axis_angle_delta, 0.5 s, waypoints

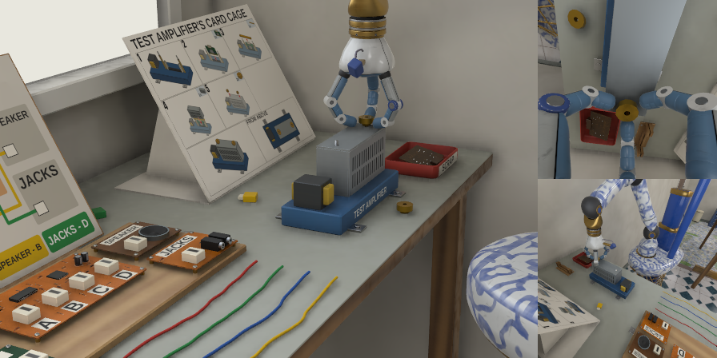R 491 14 111, 0 -1 -100, 100 0 0, 34, tips 0 -24 132, 22 12 132, -22 13 133. Camera -462 1105 503, 70 -64 -32, -68 -73 -2

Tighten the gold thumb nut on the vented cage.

position: 0.0 0.1 0.0; rotation: 0.00 0.01 1.00 69.2; gripper: 3.4; thumb: 0.0 0.0 0.0; index: 0.0 0.0 0.0; middle: 0.0 0.0 0.0
